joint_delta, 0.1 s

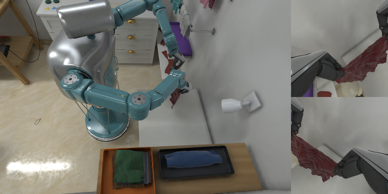R joints 103 15 -102 77 77 -57 59, 590 -3 276, -16 11 -98, 97 23 -13, 0, tips 14 41 125, 19 51 126, 5 47 124. L joints 121 39 -125 106 -108 54 -89, 546 186 276, -10 -17 -98, -96 -23 14, 0, tips 15 -43 124, 20 -52 126, 5 -47 125. Torso joints 300. Base. Camera 401 -573 1079, -2 51 -86, 98 17 8

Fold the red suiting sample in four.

R495495490494487518507500t503520493i501486494m500495498 L491501496494483492504500t501483493i499514494m500506496 B500500500
